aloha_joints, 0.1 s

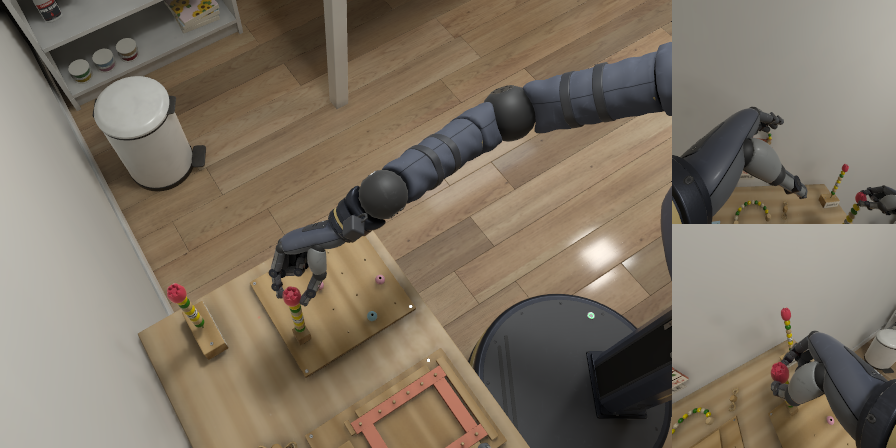R joints 51 14 -49 80 27 -54 81, 697 23 233, 20 67 -71, 96 -29 0, 14, tips 16 26 124, 15 65 125, 6 45 63, -10 42 56, -22 41 51. L joints 2 18 30 143 39 -63 51, 478 311 411, 75 -54 -38, -66 -62 -42, 96, tips 15 12 123, 21 -106 124, 4 -106 125, -13 -107 122, -28 -104 102. Torso joints 790. Base. Camera 595 351 1154, 3 -44 -90, -100 -2 -3
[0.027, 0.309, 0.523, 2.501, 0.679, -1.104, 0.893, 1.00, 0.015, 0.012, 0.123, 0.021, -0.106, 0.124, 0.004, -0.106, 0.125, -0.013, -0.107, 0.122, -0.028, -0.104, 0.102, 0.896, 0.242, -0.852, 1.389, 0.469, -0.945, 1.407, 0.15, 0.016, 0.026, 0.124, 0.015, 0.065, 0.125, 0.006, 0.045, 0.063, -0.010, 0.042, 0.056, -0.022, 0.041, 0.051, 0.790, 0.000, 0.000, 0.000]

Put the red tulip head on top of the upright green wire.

[0.029, 0.309, 0.521, 2.499, 0.677, -1.104, 0.893, 1.00, 0.015, 0.012, 0.123, 0.021, -0.106, 0.124, 0.004, -0.106, 0.125, -0.013, -0.107, 0.122, -0.028, -0.104, 0.102, 0.892, 0.241, -0.854, 1.378, 0.470, -0.937, 1.403, 0.00, 0.016, 0.039, 0.121, 0.017, 0.052, 0.122, 0.006, 0.045, 0.063, -0.010, 0.042, 0.057, -0.021, 0.041, 0.051, 0.789, 0.000, 0.000, 0.000]
